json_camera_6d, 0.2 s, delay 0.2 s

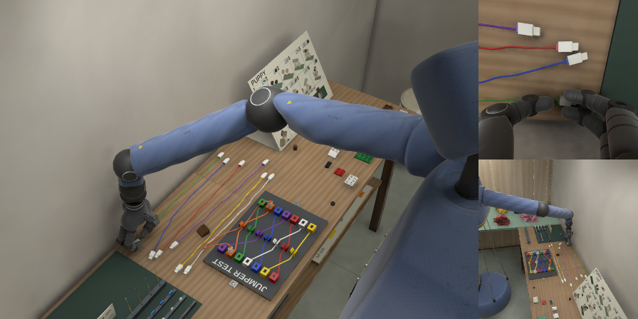R -322 259 1807, -5 69 72, -58 57 -58, 13, tips 0 -19 159, 15 18 161, -15 16 160. Base. Camera 1445, -1 -72 -69
{"arm": {"position": [-0.322, 0.259, 1.807], "rotation": [0.815, 0.444, -0.372, -0.577, 0.571, -0.584], "gripper": 0.013, "thumb": [0.000, -0.019, 0.159], "index": [0.015, 0.018, 0.161], "middle": [-0.015, 0.016, 0.160]}, "base": [0.000, 0.000, 0.000]}

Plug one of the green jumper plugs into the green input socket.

{"arm": {"position": [-0.296, 0.275, 1.797], "rotation": [0.816, 0.403, -0.414, -0.578, 0.571, -0.583], "gripper": 0.026, "thumb": [0.000, -0.023, 0.159], "index": [0.015, 0.024, 0.162], "middle": [-0.015, 0.027, 0.163]}, "base": [0.000, 0.000, 0.000]}
